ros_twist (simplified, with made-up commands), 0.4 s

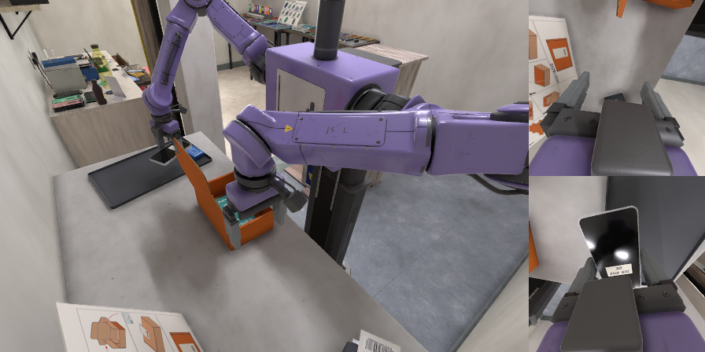R 422 -372 913, 1 0 -100, 50 -86 1, 79. L 403 233 1053, 0 2 -100, -100 -4 0, 94. Base. Camera 577 529 1465, -42 -66 -63, -84 54 0

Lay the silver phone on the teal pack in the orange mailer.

right_twist: {linear: {x: -0.081, y: 0.081, z: 0.024}, angular: {x: -0.02, y: 0.01, z: 1.13}}
right_gripper: {position: 0.077}
left_twist: {linear: {x: 0.000, y: 0.000, z: 0.000}, angular: {x: 0.00, y: 0.00, z: 0.00}}
left_gripper: {position: 0.094}
cmd_vel: {linear: {x: 0.000, y: 0.000}, angular: {z: 0.000}}
